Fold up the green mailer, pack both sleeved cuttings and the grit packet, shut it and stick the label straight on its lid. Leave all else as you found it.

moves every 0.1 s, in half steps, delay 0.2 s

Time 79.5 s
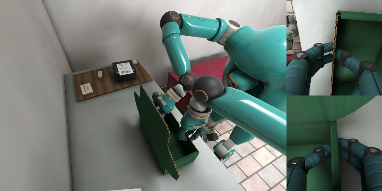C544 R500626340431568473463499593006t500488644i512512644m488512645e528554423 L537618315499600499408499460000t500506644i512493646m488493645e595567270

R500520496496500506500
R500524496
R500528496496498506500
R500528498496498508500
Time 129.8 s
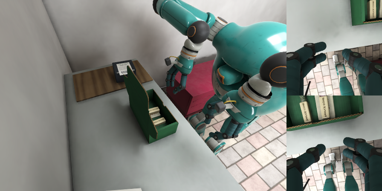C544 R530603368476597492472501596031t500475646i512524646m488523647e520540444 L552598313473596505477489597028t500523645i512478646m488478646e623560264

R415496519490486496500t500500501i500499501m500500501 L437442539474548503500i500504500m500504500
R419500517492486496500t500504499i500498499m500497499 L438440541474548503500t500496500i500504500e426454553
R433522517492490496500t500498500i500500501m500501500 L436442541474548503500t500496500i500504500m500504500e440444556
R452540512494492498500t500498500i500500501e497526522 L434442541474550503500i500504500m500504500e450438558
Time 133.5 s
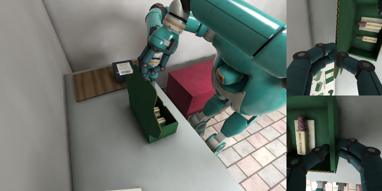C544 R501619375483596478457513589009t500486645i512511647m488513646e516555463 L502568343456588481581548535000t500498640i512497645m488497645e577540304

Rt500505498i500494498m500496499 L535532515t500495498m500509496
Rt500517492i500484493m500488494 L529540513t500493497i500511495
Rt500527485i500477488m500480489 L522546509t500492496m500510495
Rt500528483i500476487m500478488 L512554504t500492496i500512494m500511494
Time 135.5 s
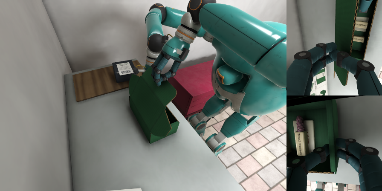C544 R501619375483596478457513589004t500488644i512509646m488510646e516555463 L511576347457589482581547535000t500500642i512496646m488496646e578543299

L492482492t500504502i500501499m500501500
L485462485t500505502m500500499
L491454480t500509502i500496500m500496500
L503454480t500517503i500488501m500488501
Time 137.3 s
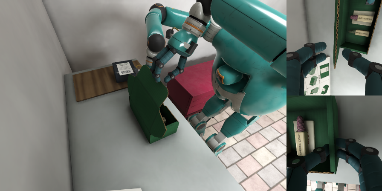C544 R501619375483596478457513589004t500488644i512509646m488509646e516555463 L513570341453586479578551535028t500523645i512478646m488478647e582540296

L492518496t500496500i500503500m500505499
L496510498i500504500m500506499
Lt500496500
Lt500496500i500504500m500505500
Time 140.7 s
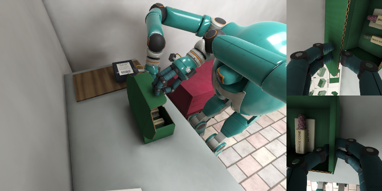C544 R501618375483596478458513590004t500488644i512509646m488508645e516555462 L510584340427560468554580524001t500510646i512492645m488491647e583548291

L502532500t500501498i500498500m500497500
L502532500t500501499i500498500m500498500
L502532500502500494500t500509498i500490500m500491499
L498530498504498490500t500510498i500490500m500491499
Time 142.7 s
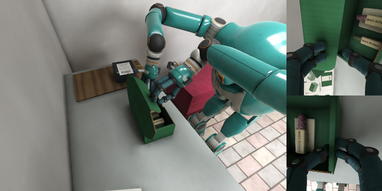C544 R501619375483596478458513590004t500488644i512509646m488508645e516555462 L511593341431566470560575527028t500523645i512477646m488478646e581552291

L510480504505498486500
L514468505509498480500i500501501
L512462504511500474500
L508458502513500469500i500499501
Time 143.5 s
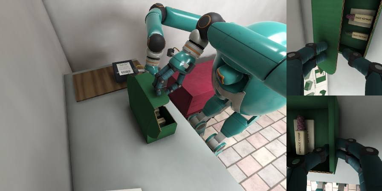C544 R501619375483596478458513590004t500488644i512509646m488509645e516555463 L514583342451584478577554534027t500523645i512479647m488478646e582546293

R500494500t500497500i500503500m500502500 L517442469514506499500i500499500
R500496498t500497499i500504500m500503499 L516448441524510499500
R500494498t500499500 L511468420532514497500
R500466500498490502500t500492500i500510500m500510500 L504490406536516495500
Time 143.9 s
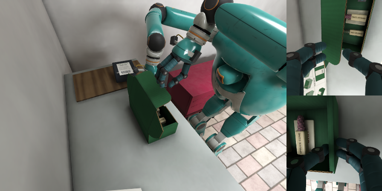C544 R501618375484596478457513589008t500485645i512511646m488510646e517555463 L517574341455588483580548536029t500524645i512478647m488477646e586542291

R498428504498478508500t500493501i500509500m500510501 L500508404538516494500
R498418510496464512500i500508500 L494524410536516497500
R497428518497454516500 L487540416534516497500
R495444522497450518500 L475556431530514497500
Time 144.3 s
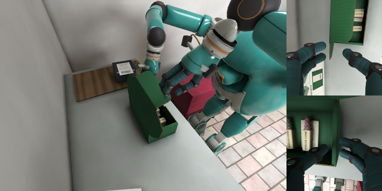C544 R501610375483595476450513586022t500479645i512519646m488518646e518552465 L519569322458590513586535537029t500524645i512477647m488477646e599549276

R495456524495448516500t500499500e518488545 L468566445524510497500e506544490
R493462526495448516500m500501500 L475552467516506499500
R493462526497448518500 L490522488
R495462524497448518500
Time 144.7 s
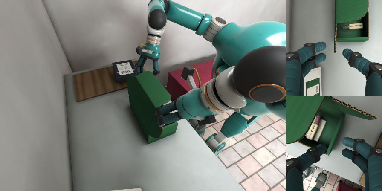C544 R500597379482592466422507562028t500477645i512523646m488522646e521548474 L514580307462585537590525535029t500524645i512477647m488477646e603560271

R493464524495448518500
R485468521495448518500
R479470517497448518500
R468476509497448518500
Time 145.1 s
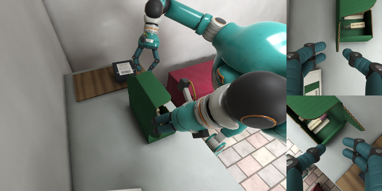C544 R499589385485589456404497528029t500476645i512523646m488523646e524548482 L513583306462584540591524535029t500524645i512477647m488477646e603561271

R456484502497448518500
R442492492495448518500
R429498485495450518500e478514461
R445504488496464512500
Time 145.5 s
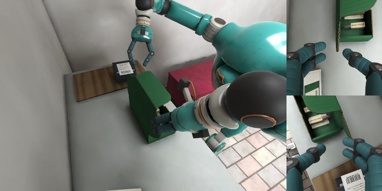C544 R492583387492586449402485490030t500476645i512523646m488523646e524551484 L513583306462584539591524535029t500524645i512477647m488477646e603561271

R478500493498484506500
hold
hold
hold
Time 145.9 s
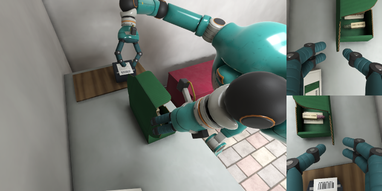C544 R482583384499584445409476466030t500476645i512523646m488523646e521553478 L513583306462584539591524535029t500524645i512477647m488477646e603562271

R498502500
R500508494 L500508504
R507530478500496500500 L499530520500496500500
R513550463500492502500 L495552530500494500500
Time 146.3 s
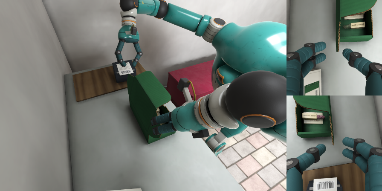C544 R482583384498584445409476466030t500476645i512523646m488523646e521553478 L513583306462584539591524535029t500524645i512477647m488477646e603561271

R509554464 L487556529500496500500
R503542472500498500500t500504500i500496500m500496500 L485542521500498500500t500495500i500506500m500505500
R499522486 L490522510
R500508496t500504500i500496500
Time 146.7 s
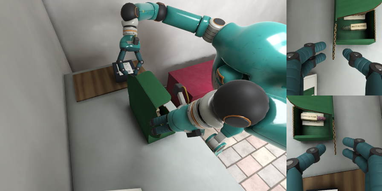C544 R484592378500584446411475462030t500476645i512523646m488523646e519557475 L511592311461584538590524537029t500524645i512477647m488477646e603565271

Rt500504500i500496500m500496500 Lt500495500i500506500m500505500
Rt500504500i500496500m500496500 L500500500t500495500i500506500m500505500
Rt500504500i500496500 Lt500495500i500506500m500505500
Rt500504500i500496500m500496500 Lt500495500i500506500m500505500
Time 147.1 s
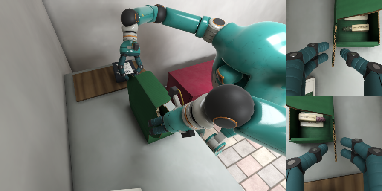C544 R484595376500584445411476462021t500480645i512519646m488519646e518558474 L510594312461584538589524538019t500519645i512483647m488482646e602567271

Rt500504500i500496500m500496500 Lt500495500i500506500m500505500
Rt500504500i500496500 Lt500495500i500506499m500505500
Rt500504500i500495500m500496500 Lt500495500i500506499m500505500
Rt500504500i500495500m500496500 Lt500495500m500505500
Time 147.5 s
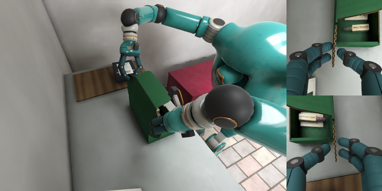C544 R484595376500584445411476462012t500485645i512514646m488514646e519558474 L510594312461584538589524538006t500513645i512490647m488488647e602567271

Rt500504500i500495500m500496500 Lt500501500i500501500m500505500
Rt500504500i500495500m500496500 Lt500497498i500503498m500502499
Rt500504500i500495500m500496500 Lt500493497i500506497m500504498
Rt500499500i500500499m500496500 Lt500489495i500508496m500505497
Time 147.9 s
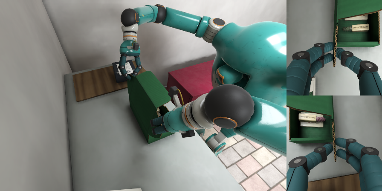C544 R484595376500584445411475462003t500490645i512509647m488510646e519558474 L510594312461584538589524538000t500510646i512493647m488492647e602567271

Rt500503498i500497498m500499499
Rt500506497i500495497m500496498 Li500508497m500506497
Rt500511495i500492497m500495497
R502500500498510498500t500510496 L504500502502490500500
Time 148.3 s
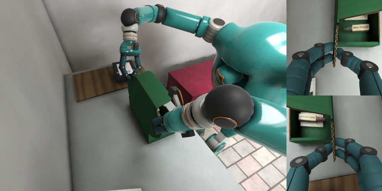C544 R484595376500584445411475462001t500490646i512508647m488508647e519558474 L510594312461584538589524538000t500509645i512493646m488493646e602567271

R512502504494540492500m500494497 L512502508510460500500
R524504503489568486500 L519504513518432499500
R530504501487578484500t500508496e519474533 L521504521518422497500
R530502495487576484500i500494498m500491497 L515502525518422497500
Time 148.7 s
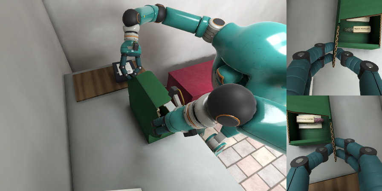C544 R484595376497583445408476469000t500492645i512507646m488508646e520557476 L510594312459583536587524544000t500509645i512494647m488493646e605566270

R528502487487574486500 L509502530516424499500m500510496
R529502481490574488500 L507502532516426501500
R527502481490568492500 L505502532512432502500
R521502481492558496500 L501500528508442502500
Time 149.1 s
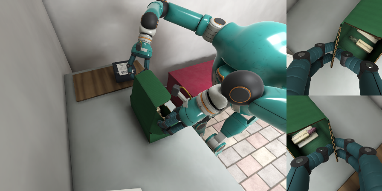C544 R490596376471580447406487531000t500493644i512507646m488510647e522553481 L514595316442580516543514589000t500508645i512494647m488491647e610563268

R515502481494550498500 L497500524504450502500
R513502481496548498500e488484440 L497502522502454502500
R513502481496548498500t500507497i500492496m500493497 L497502522502454502500
R513502481496548500500 L495502522502452504500
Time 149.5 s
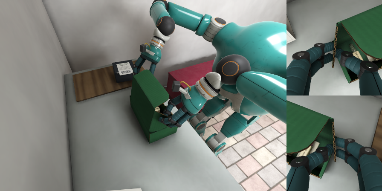C544 R494596373452578459429493570000t500493645i512508647m488508646e520551472 L515595321438578494499507600000t500508645i512493647m488492646e602562271

R511502480496548500500 L493502522502450504500
R511502480496550500500 L493502522502450502500
R513506483494544506500 L497504522498458508500t500492497i500510496m500507497
R520516493491528518500 L509514520493472520500
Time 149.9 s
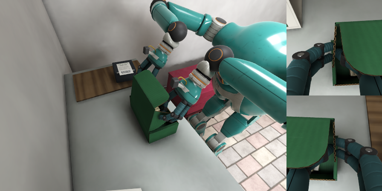C544 R496596370441577476458495590000t500492645i512508646m488508646e518548459 L515596324442577474465504593000t500508645i512493647m488492646e591561279

R526526503489514532500 L519524517485484531500e483510515
R528536509488508543500 L527534515478492539500e486500513
R526542511488502547500e496522458 L527540513474500541500e483494521
R525546513492494546500e502510450 L526546507472506539500e481492523
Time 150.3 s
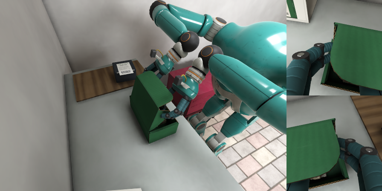C544 R499598369427567486479498598000t500492645i512508646m488508646e517549448 L516598328439567458444501583000t500508645i512493647m488493646e584562285

R518540511496492538500t500504498i500495498m500496498e504502454 L520538505475508531500e479494525
R508522506497496520500t500501500i500499500m500499500e503502472 L510522502487506515500e489498514
R502508500500498506500t500499500i500501500m500501500
Rt500497500i500502500m500503500 L498502500
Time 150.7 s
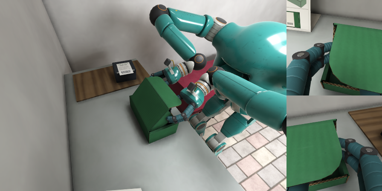C544 R504606372410538480478499597000t500492645i512509646m488508646e517552439 L521605329423538449446501584000t500508645i512493647m488492646e580561289

Rt500496500i500503500m500504500
Rt500492500i500507499m500507499
Rt500491500i500509499m500509499
Rt500492500i500509499m500509499
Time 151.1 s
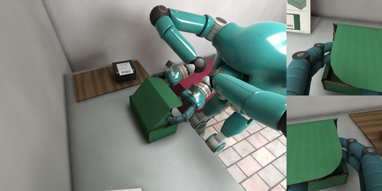C544 R504607372409536479477499597004t500490645i512512647m488511647e517552438 L522606329421536450446501584000t500508645i512493647m488492646e580561290

Ri500504501m500507500
Rt500498501i500500501m500503501
R506500504m500499501e502496496
R520500509m500497501e507480484
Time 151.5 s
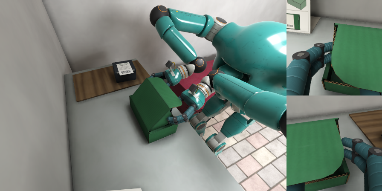C544 R504607372409536479477498597023t500481645i512520646m488521646e517552438 L522606329421536450446501584000t500508645i512493647m488492646e580561290

R533498515502500494500m500497500e509468486
R537496517507498482500e514452501 Le498498502
R527494525513494469500e514446539
R510496544516492461500e508456590
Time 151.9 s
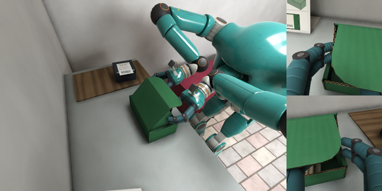C544 R508607374410538479477498597022t500480646i512519647m488520647e518549436 L522606329421536450446501584000t500508645i512493647m488492646e580561290

R488490561518492457500e507470632
R471488571520492453500e516484651
R466478559520482457500t500493500i500507500m500506500
R471468533521468471500t500484500i500515500m500515500
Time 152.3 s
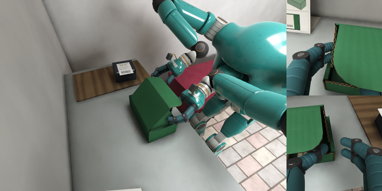C544 R512606381421558480472495596022t500480646i512519647m488520647e520539453 L522606329421536450447501584000t500508645i512493647m488492647e580561290

R478466513521456481500t500479500i500521500m500520500
R480464507521452485500
R480462503520450487500
R482462499520450487500
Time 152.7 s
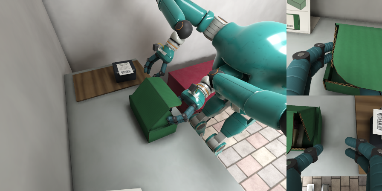C544 R506601391445581479450489586046t500467646i512531647m488531647e526537476 L522606329421536450446501584000t500508645i512493647m488492647e580561290

R484464495520450487500
R488464488522450487500e499488486
R489466482522452487500e495484468
R493464474521452485500
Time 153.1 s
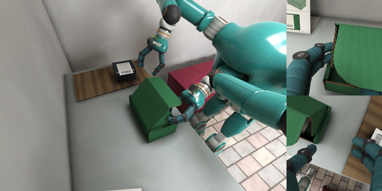C544 R503593391463589474422485560064t500459646i512540647m488540647e529536481 L522606329421536450446501584000t500508645i512493647m488492647e580561290

R497466468521452485500
R500468458520450487500
R504474446520450487500
R511482428520452487500
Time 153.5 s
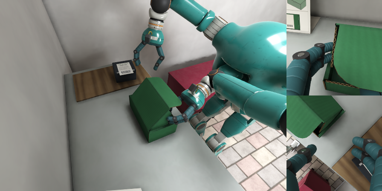C544 R502585386482596479404488527064t500459646i512540647m488540647e526534472 L522606329421536450446501584000t500508645i512493647m488492647e580561290

R519490413522452487500
R522494403522452487500e504500360
R526508401518456487500
R530532403514462489500
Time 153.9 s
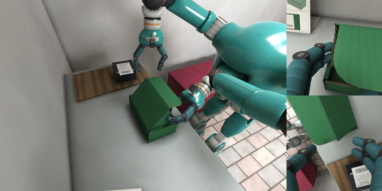C544 R505580371499600490401497489064t500459646i512540647m488540647e523533449 L522606330422536450446501584000t500508645i512493647m488492647e580561290

R525542423510472492500
R512524459
hold
R500500502500500502500
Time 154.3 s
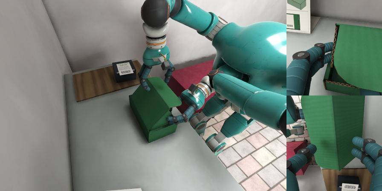C544 R511585352509600503408509462064t500459646i512540647m488540647e526538422 L522606329421536450446501584000t500508645i512494647m488492647e580561290

hold
hold
R498500500
hold
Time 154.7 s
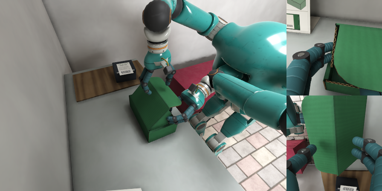C544 R511586351508600504408509461064t500459646i512540647m488540647e527538420 L522606330421536450446501584000t500508645i512494647m488492647e580561290

R496500500 Lt500493497m500509496
R496500500
hold
hold
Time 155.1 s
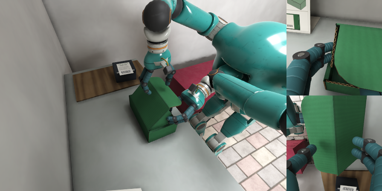C544 R511586351508600504408509461064t500459646i512540647m488540647e527538420 L522606330421536450446501584000t500508645i512494647m488492647e580561290

R500512502 Lt500490495i500511495m500511495
R500524504 Lt500481490i500518491m500518491
R500532506500498500500 Lt500473483i500524486m500524486
R500528506 Lt500479488i500519490m500518490
